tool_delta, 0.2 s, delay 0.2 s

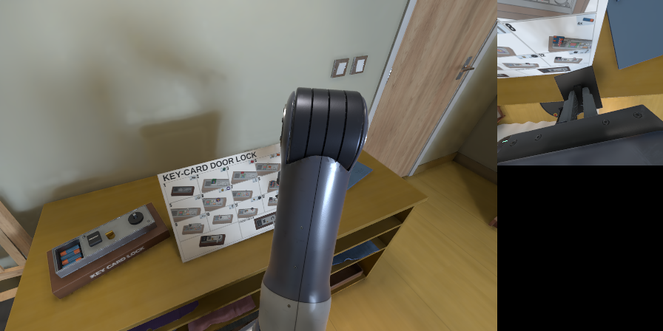R 143 573 533, 0 100 -1, 82 1 58, 13. Base. Camera 734, 0 64 77, 100 0 0

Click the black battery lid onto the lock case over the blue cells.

R500499500500500500487 B515581500
